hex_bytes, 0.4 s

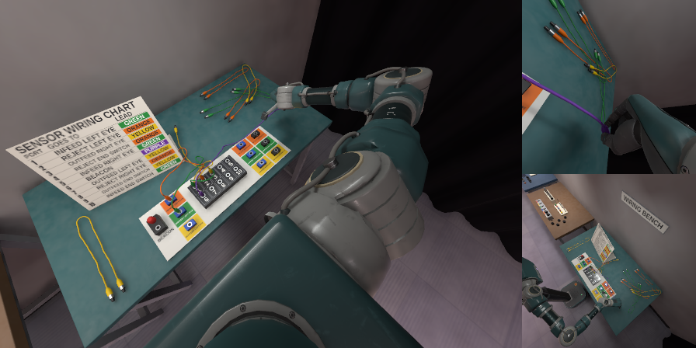R 98 606 647, 36 89 29, -50 -8 86, 2, tips 13 34 124, 16 58 126, 7 45 63, -10 42 56, -22 42 51. Base. Head -44 64. Camera 719, 0 90 44, 100 0 0

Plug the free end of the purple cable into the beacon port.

6B05525908F4CB0A9AFFF80F86C7BF81A78F7BF80080080080280D801800800800800800800800800
